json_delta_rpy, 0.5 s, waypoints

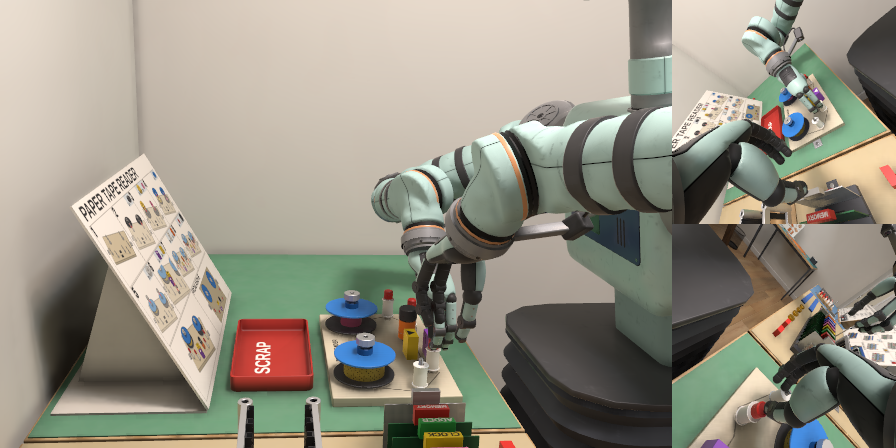R 315 -9 76, 1 0 -100, -1 100 0, 21, tips 12 22 104, 20 56 105, 5 56 105. L 351 171 172, 1 0 -100, -35 94 0, 33, tips 13 -17 104, 18 -62 105, 3 -62 105. Base. Camera 530 802 438, -9 -97 -25, -100 8 3

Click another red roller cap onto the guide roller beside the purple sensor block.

{"right": {"position": {"x": 0.3, "y": -1.7, "z": 1.7}, "rotation": {"roll": 0.3, "pitch": 0.1, "yaw": 0.0}, "thumb": {"thumb_x": 0.6, "thumb_y": 0.2, "thumb_z": 0.5}, "index": {"index_x": 0.0, "index_y": 0.1, "index_z": 0.0}, "middle": {"middle_x": 0.0, "middle_y": -0.6, "middle_z": 0.0}}, "left": {"position": {"x": 1.5, "y": 0.3, "z": -0.5}, "rotation": {"roll": 0.0, "pitch": 0.1, "yaw": 0.0}, "thumb": {"thumb_x": 0.1, "thumb_y": 0.2, "thumb_z": 0.0}, "index": {"index_x": 0.0, "index_y": -0.1, "index_z": 0.0}, "middle": {"middle_x": 0.0, "middle_y": -0.1, "middle_z": 0.0}}, "base": {"forward": 0.0, "left": -0.2, "turn_left": 0.0}}
